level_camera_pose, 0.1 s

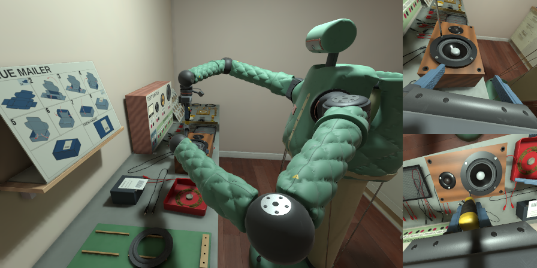R -80 341 1055, 0 100 1, -6 1 -100, 29. L -23 459 861, 30 53 80, 94 0 -35, 110. Base. Camera 1443, 0 40 92, 100 -1 0
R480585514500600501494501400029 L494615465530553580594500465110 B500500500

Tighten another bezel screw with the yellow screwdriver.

R480585514500600501449501414019
